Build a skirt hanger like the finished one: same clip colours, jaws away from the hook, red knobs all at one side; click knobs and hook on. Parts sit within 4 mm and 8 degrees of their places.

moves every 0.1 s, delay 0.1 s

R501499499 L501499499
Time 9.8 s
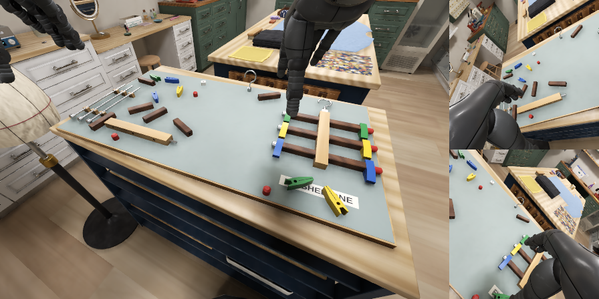C546 R524536317500600500514500599096t515488623i521606624m504606625r487607622l472604602e595506270 L438522317500600500487500401096t515512623i521394624m504394625r487393622l472396602e378521266

Lm500502500
Li498500500m500519499r500511501l500502501
Li496500500m500544485r500542494l502524507
Li495500500m501555462r502564467l506554496
Lm502542456r503552448l507561468
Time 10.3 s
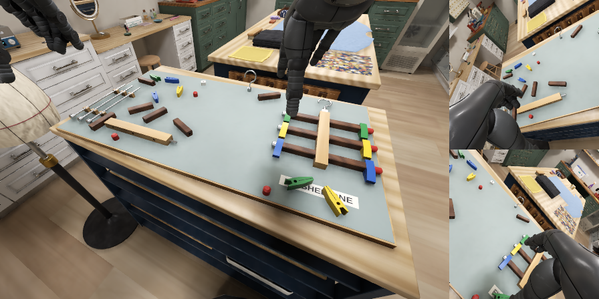C546 R524536317500600500514500599096t515488623i521606624m504606625r487607622l472604602e595506271 L438523318500600500487500401086t515512623i518395624m504427618r487422620l473410608e378521266

Li498500500m502518468r502524456l504538454
Ll502512463
Lm501501494r500500495l500500483
Lm500500496r500499495l501500494
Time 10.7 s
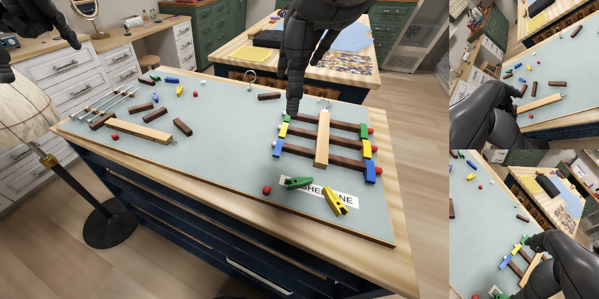C546 R524536317500600500514500599096t515488623i521606624m504606625r487607622l472604602e595506271 L438523318500600500487500401072t515512623i516395624m506456578r490460571l478461563e378521266

Rm500498500 Lr500499496
Ri498500500m500481499r500489501l500498501
Ri496500500m500456485r500458494l502476507 Lr500500499
Ri495500500m502445462r502436467l506446496
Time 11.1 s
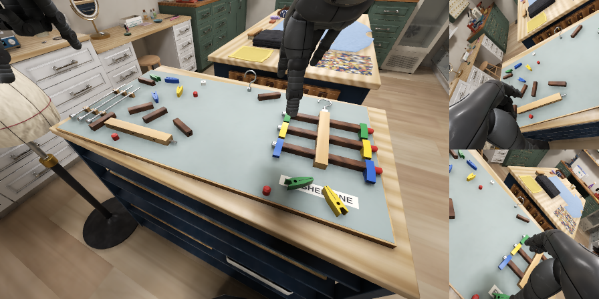C546 R524536317500600500514500599096t515488623i520606624m504595625r487600622l472602603e595506271 L438523318500600500487500401072t515512623i516395624m506456575r490460567l479461559e378521266

Rm502458456r503449447l507439468
Ri498500500m502482468r502476456l504462454
Rl502488463
Rm500499494l500500483
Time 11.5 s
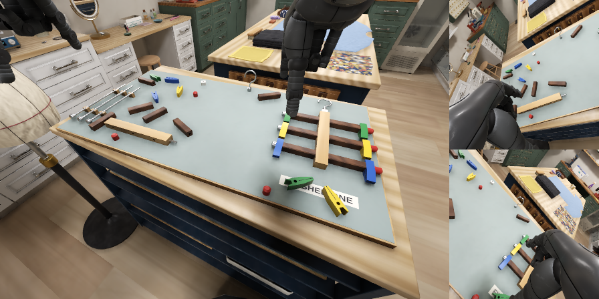C546 R524536317500600500514500599071t515488623i516604624m506544580r490540572l478538570e595506271 L438523318500600500487500401072t515512623i516395624m506456575r490460566l479461559e378521266

Ri500499500m500500496r500501495l501500494
R496501495497502505500t500506501i500494501 L499500503t500494501i500505501
R487505489493505514500t500511501i499489501m500500498 L495504511t500489501i500511501
R475507481486509524500t500512501i499485501r500500499 L489509524500501500500t500489501i500511501
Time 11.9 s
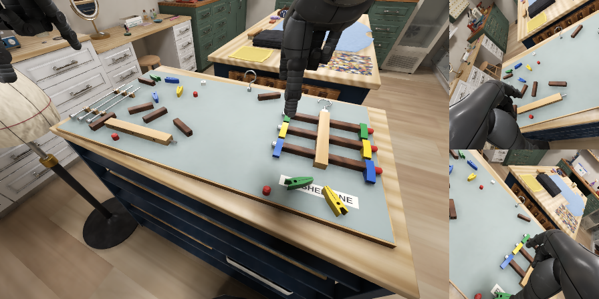C546 R523536316496600497515503599066t515491624i516601625m506544575r490540567l479539560e595507271 L437523319500600500486500401067t515509624i516398625m506456575r490460566l479461559e378521266

R466506475479513532500t500513500i500486500 L484514535500502500500t500487500i500512500
R462501471474517535500t500513500i500487500 L479517545500502500500t500487500i500513500
R462496470471520535500t500513500i500488500 L475520552501502500500t500487500i500513500
R465489470468521534500t500513500i500493500e505514506 L473521556501502500500t500487500i500513500e502509510
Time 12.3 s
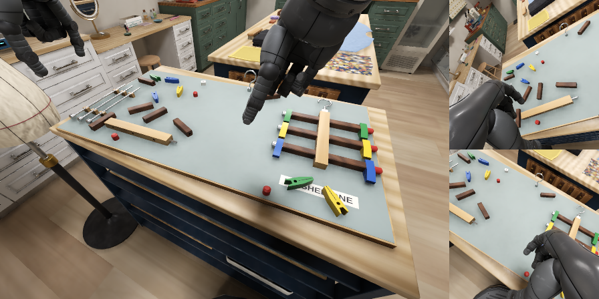C546 R508538306455586476525538589041t515507624i515583625m506544574r490540566l479539559e596512274 L430529333500600499484499401042t515493624i516415625m506456575r490460566l479461559e377525268

R467483471465522532500t500510500i500495500 L473522557501503501500t500493500i500506500m500500499r500500499e504506511
R471477474463523530500t500503500i500496500 L474521556t501478496i501522496m500500497r500500497l500499498
R474472477461523527500t500502500 L475520553501502500500t500499500i500503500m500501500r500500499l500499500
R478470482460523525500t500503500i500495500 L478518547501502500500t500502500r500500501l500500501
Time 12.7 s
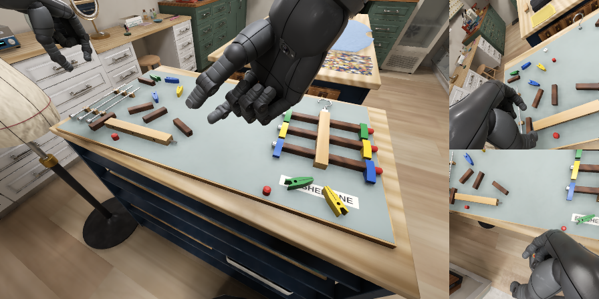C546 R494530295417544465522582553027t515517624i515576625m506544574r490540566l479539559e597517276 L420538355500600499481499402016t516476623i516432624m506456573r490460565l479461558e379528273

R481467486459522523500t501518496i502482496m500500498r500500497l500501498 L482514540t499507502i499492502
R485467490457521520500t500503500i500496500m501500500r500500499l500501500e505508501 L486510530502502500500r500500501
R489465493457520518500t500497501i500504501m500500501r500500501l500500501 L490507522
R492466496456518516500i499510502r500500501 L494504513
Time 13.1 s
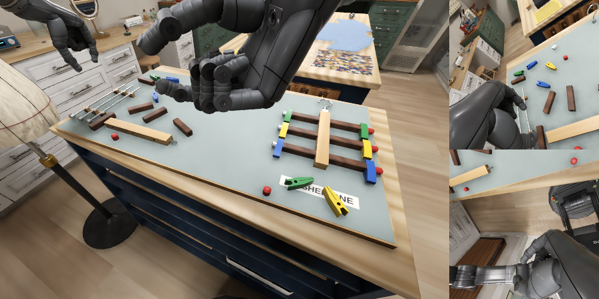C546 R485516291402502480502600497013t515526623i516566624m506543573r490540565l479540559e599521277 L412544370500600500478500402025t515481625i515426626m506457574r490460566l479461560e383529280

R494466499456517516500 L498501506
R497472502460514513500t500498500
R499477503468510510500 L502498499500500501500
R500486502480506506500
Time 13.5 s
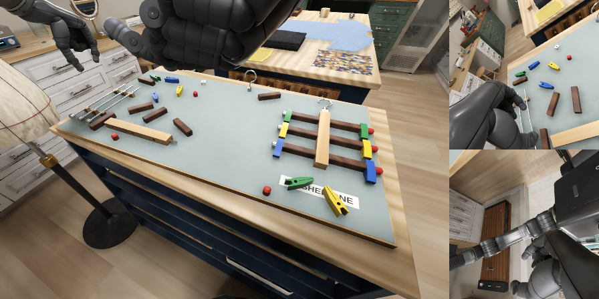C546 R483503293402480508479582446024t515520625i515574626m506544574r490540566l479539560e601523277 L411545373500600500478500402025t515481625i515426626m506457574r490460566l479461560e384530282

hold
R501498499498501501500
hold
hold
hold
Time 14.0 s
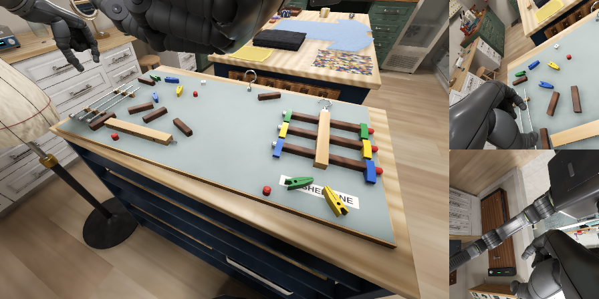C546 R483501294404477514473573437024t515519625i515574626m506544574r490540566l479539560e601524277 L411545373500600500478500402025t515481625i515426626m506457574r490460566l479461560e385529282

hold
R501499498 L501497498
R502498497
L502497498
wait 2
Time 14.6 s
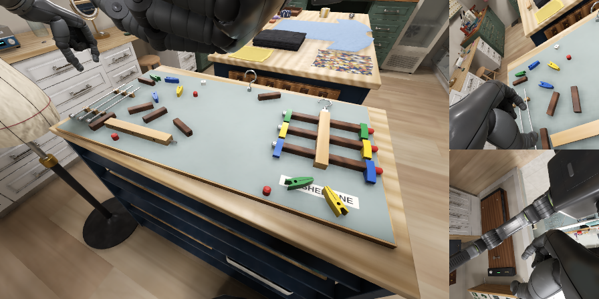C546 R483500293404477514473573438024t515519625i515574626m506544574r490540566l479539560e602523277 L411544373500600500478500402025t515481625i515426626m506457574r490460566l479461560e385529282

hold
R499487506500505507500
R497472515499511514500
R499454529498518524500
R504443539498523531500
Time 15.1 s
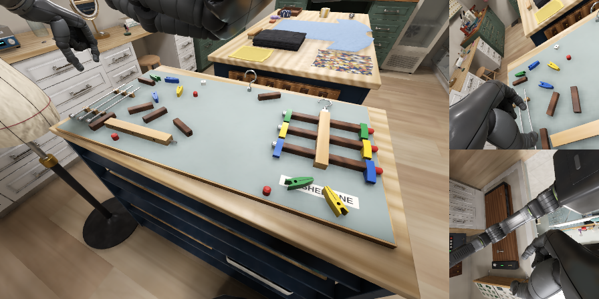C546 R482496296407469520464570439024t515519625i515574626m506544574r490540566l479539560e602524277 L412544373500600500478500402025t515481625i515426626m506457574r490460566l479461560e385529282

R513439544497526535500
R523440544497527536500
R536443543496527537500
R546449541495526538500
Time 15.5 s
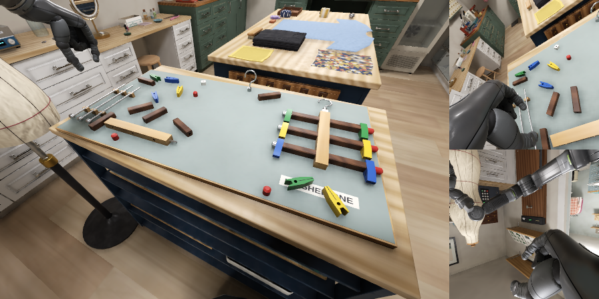C546 R487472314439437548421543456024t515519625i515574626m506544574r490540566l479539560e602523277 L412544373500600500478500402025t515481625i515426626m506457574r490460566l479461560e385529282

R557457541491525539500e502499498
R563469540487524539500e500500500
R567485540481520539500e502503500
R566501540476516539500
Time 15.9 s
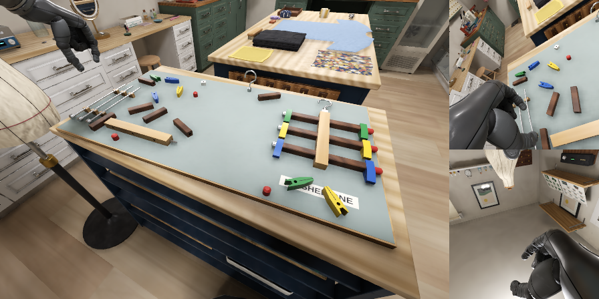C546 R509455331493426567401494484024t515519625i515574626m506544574r490540566l479539560e603523276 L412544373500600500478500402025t515481625i515426626m506457574r490460566l479461560e385529282

R561517539472511539500
R555529536470508538500
R548542532469506538500
R544550528469505538500e498513507
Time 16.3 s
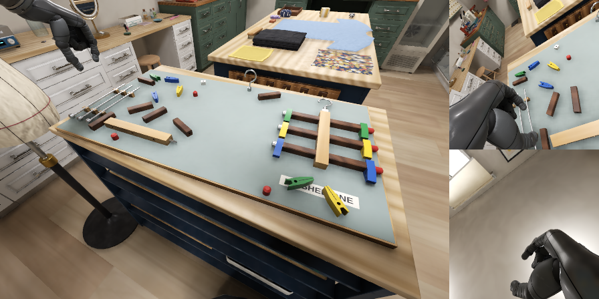C546 R534461347536462585417446511024t515519625i515574626m506544574r490540566l479539560e603525277 L412544372500600500478500402025t515481625i515426626m506457574r490460566l479461560e385529282

R539558523468506538500e499514507
R535561517469507538500e498514507
R530566508469509538500e497516508
R527570501468511538500e497517508
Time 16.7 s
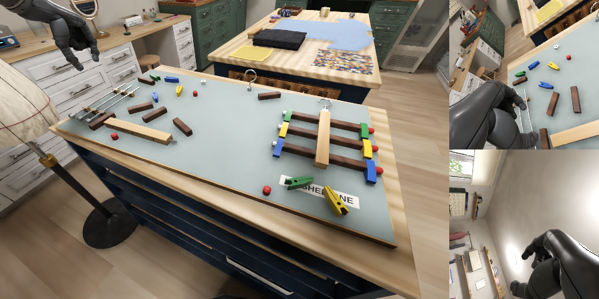C546 R549484357547520586453423544024t515519625i515574626m506544574r490540566l479539560e603531279 L412544372500600500478500402025t515481625i515426626m506457574r490460566l479461560e385529282

R523570493469513537500e497519508
R519568486469515535500e496518508
R516566477469518534500e496513506 L501497499
R513564468468521533500e504504498
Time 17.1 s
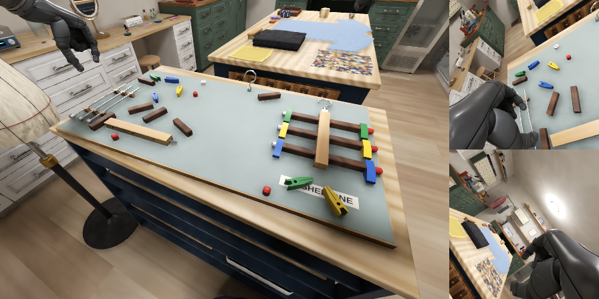C546 R558514355535573559499437578024t515519625i515574626m506544574r490540566l479539560e602538282 L411544373500600500478500402025t515481625i515426626m506457574r490460566l479461560e384529282

R511557462469523530500e510490490
R508549459471523525500e515480483
R506535465476519518500e513478483
R503522473482514513500e510480485
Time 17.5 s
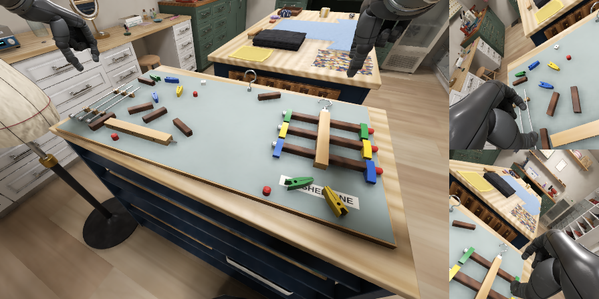C546 R561538340511598517541480589024t515519625i515574626m506544574r490540566l479539560e606537279 L411544372500600500478500402025t515481625i515426626m506457574r490460566l479461560e384529282

R502511484490508507500e505487491
R501503493496503503500
R500500498
hold
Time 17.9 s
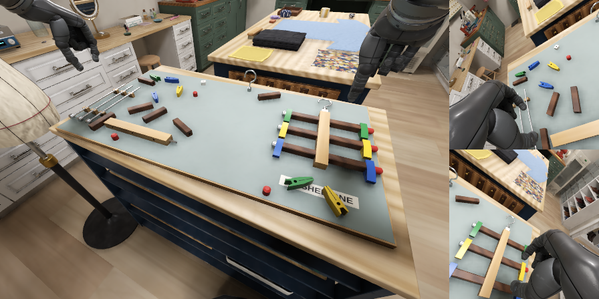C546 R561544332500600500554500584024t515519625i515574626m506544574r490540566l479539560e609531275 L411544373500600500478500402025t515481625i515426626m506457574r490460566l479461560e385529282

hold
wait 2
R501499500
hold
hold
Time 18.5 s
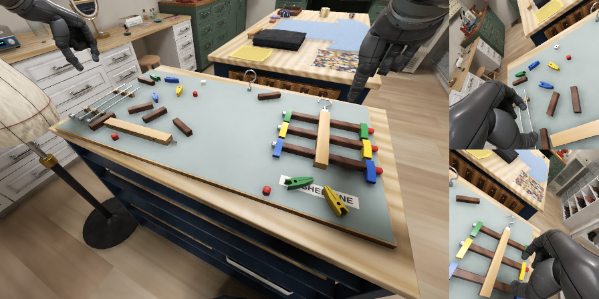C546 R561544332500600500554500584024t515519625i515574626m506544574r490540566l479539560e608531275 L411544372500600500478500402025t515481625i515426626m506457574r490460566l479461560e385529282

hold
B500501500
B504507498
B511518495
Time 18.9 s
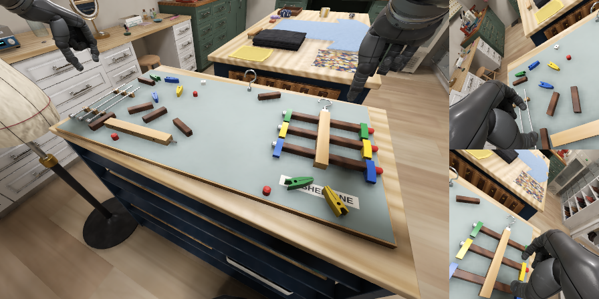C546 R561544332500600500554500584024t515519625i515574626m506544574r490540566l479539560e608531275 L411544372500600500478500402025t515481625i515426626m506457574r490460566l479461560e384529282

B518531491
R495500503 B525542489
B529550487
B532553486
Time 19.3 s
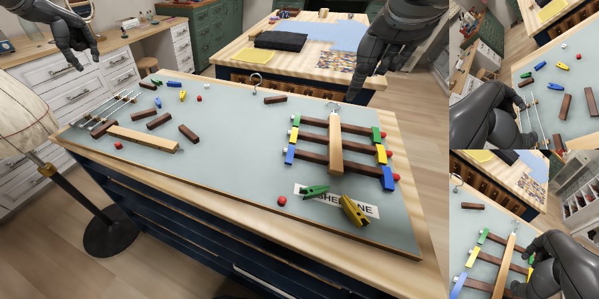C546 R560544333500600500554500584024t515519625i515574626m506544574r490540566l479539560e609531274 L411544373499600500478500402025t515481625i515426626m506457574r490460566l479461560e386529280

B531553485
B528548487
B524541489
B518529492
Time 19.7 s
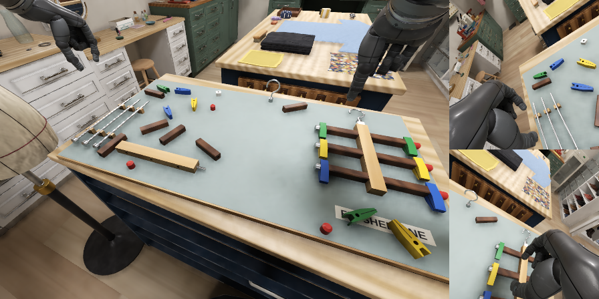C546 R561544332500600500554500584024t515519625i515574626m506544574r490540566l479539560e611531273 L412544372500600500478500402025t515481625i515426626m506457574r490460566l479461560e387529279

B510517495
hold
R504499496
hold
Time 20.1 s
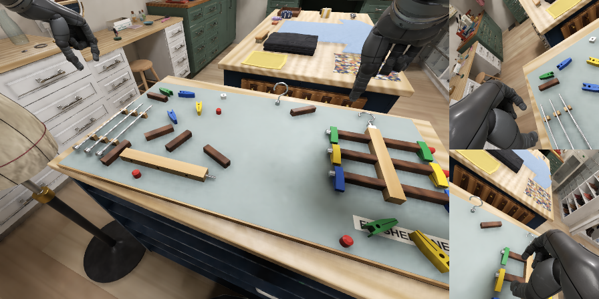C546 R562544332500600500554500584024t515519625i515574626m506544574r490540566l479539560e610531273 L412544372500600500478500402025t515481625i515426626m506457574r490460566l479461560e385529281

hold
hold
hold
hold
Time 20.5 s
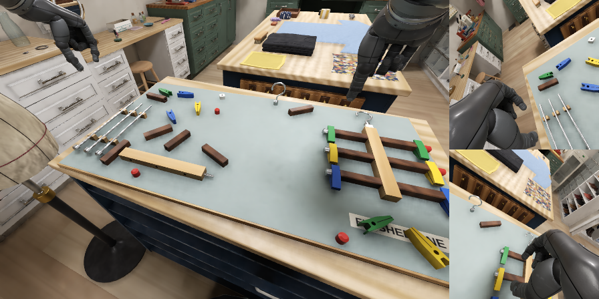C546 R561544332500600500554500584024t515519625i515574626m506544574r490540566l479539560e608531275 L411544373500600500478500402025t515481625i515426626m506457574r490460566l479461560e385529282

hold
hold
hold
hold
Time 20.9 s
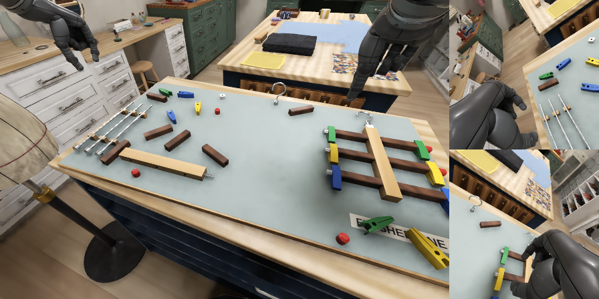C546 R561544332500600500554500584024t515519625i515574626m506544574r490540566l479539560e608531275 L411544372500600500478500402025t515481625i515426626m506457574r490460566l479461560e384529282

R501504507500497500500e501499499 L508502502
R502510516500494500500e502498498 L517505506500499499500
R503518528500490500500e502497495 L529510512500497498500
R504524538500486500500e502502500 L537514516499496496500
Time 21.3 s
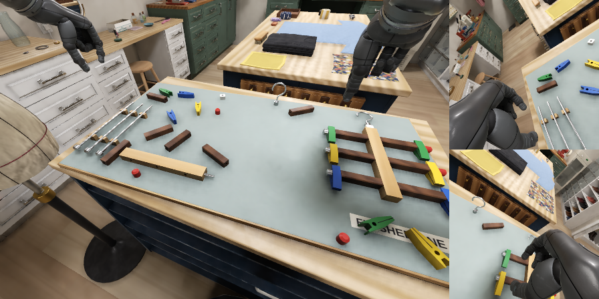C546 R561547337500600500550500587024t515519625i515574626m506544574r490540566l479539560e609531275 L415546374501600500479500402025t515481625i515426626m506457574r490460566l479461560e386529283

R504530547500480500500 L546518520499495495500
R504534554501476501500 L551519523499495495500
R504536557501474501500 L554520525500494494500e529499526
R505536557501474500500 L555521525500494494500
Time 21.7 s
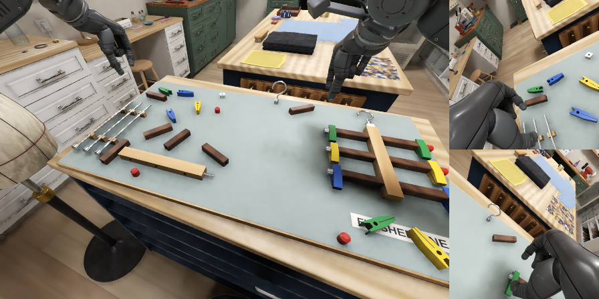C546 R562558355500600499525501597024t515519625i515574626m506544574r490540566l479539560e608534276 L433552382507600499485500401025t515481625i515426626m506457574r490460566l479461560e393529290

R504535552501474500500 L555521524500493493500
R503535548501475500500 L554522524500493493500
R502532541502478501500 L554522524500493493500
R502528532502482500500 L554522524500493494500
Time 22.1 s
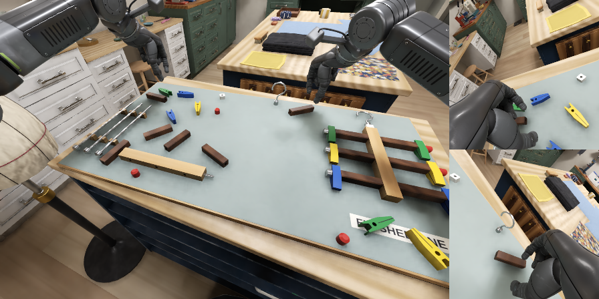C546 R563573375500600499491501600024t515519625i515574626m506544574r490540566l479539560e602544283 L454562392516599499494500400025t515481625i515426626m506457574r490460566l479461560e405531300

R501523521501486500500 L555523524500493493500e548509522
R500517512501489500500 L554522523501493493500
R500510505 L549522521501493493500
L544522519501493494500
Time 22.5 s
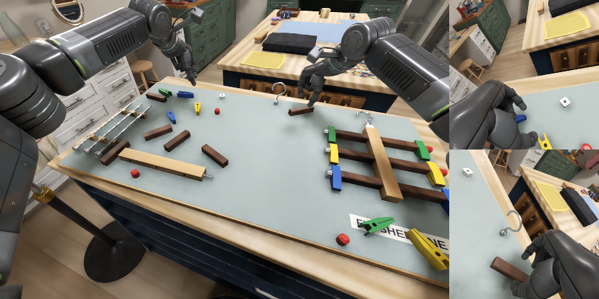C546 R564582383500600500474501596024t515519625i515574626m506544574r490540566l479539560e595549288 L475571402525597500504500400025t515481625i515426626m506457574r490460566l479461560e422534308

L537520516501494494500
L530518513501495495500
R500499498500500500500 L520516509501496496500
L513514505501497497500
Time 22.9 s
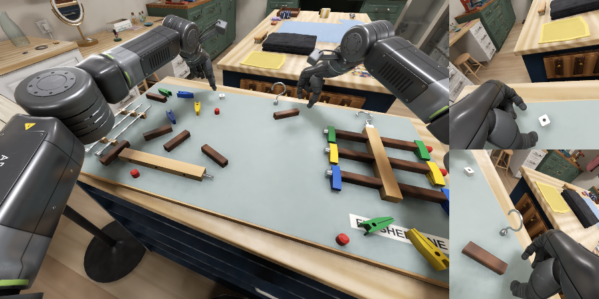C546 R564582384500600500473500596024t515519625i515574626m506544574r490540566l479539560e595550288 L489579409532595503511499401025t515481625i515426626m506457574r490460566l479461560e438541312

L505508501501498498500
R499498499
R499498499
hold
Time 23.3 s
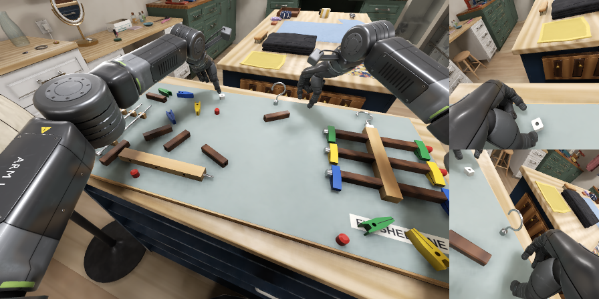C546 R564582384500600500473500596024t515519625i515574626m506544574r490540566l479539560e595550288 L492582410534594504514500401025t515481625i515426626m506457574r490460566l479461560e442543313

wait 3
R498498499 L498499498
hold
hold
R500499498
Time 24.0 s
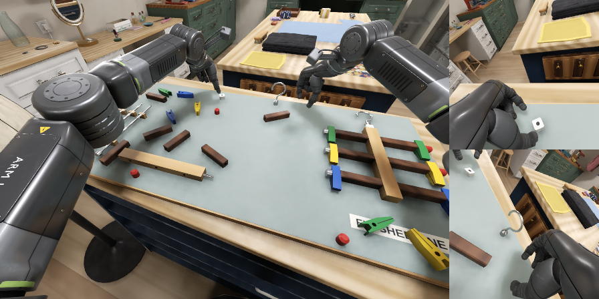C546 R563582384500600500473500596024t515519625i515574626m506544574r490540566l479539560e594550288 L492582410534594504513500401025t515481625i515426626m506457574r490460566l479461560e441543313

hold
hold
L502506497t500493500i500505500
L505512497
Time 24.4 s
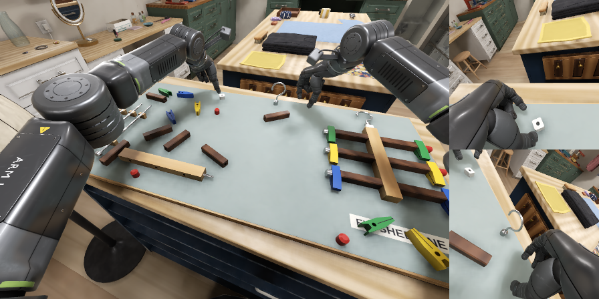C546 R563582384500600500473500596024t515519625i515574626m506544574r490540566l479539560e594550288 L492583410534594504513500401025t515481625i515426626m506457574r490460566l479461560e441543313

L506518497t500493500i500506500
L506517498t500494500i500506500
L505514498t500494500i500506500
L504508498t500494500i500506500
